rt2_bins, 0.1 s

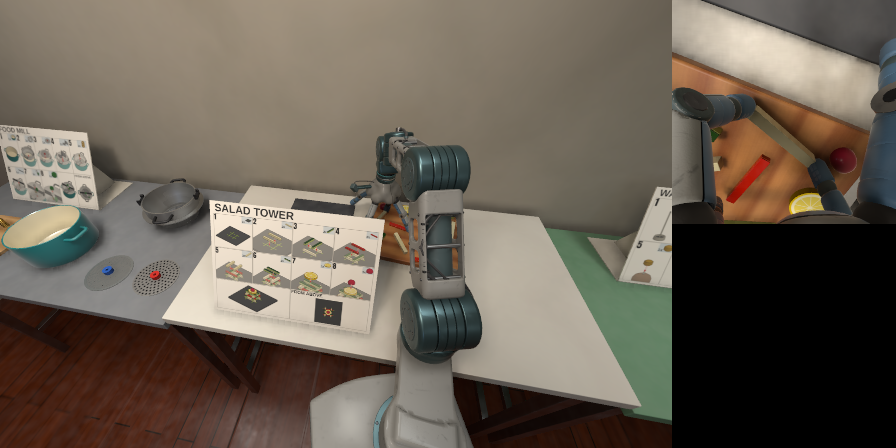R 662 -75 43, 0 0 -100, 72 -70 0, 80, tips 0 -50 157, 113 0 147, 0 50 157, -113 0 147. Base. Camera 21 153 669, 70 -8 -71, -12 -99 0

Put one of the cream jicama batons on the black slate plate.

0 128 128 136 128 128 128 151 128 128 128 125 128 130 128 128 128 131 128 130 128 128 128
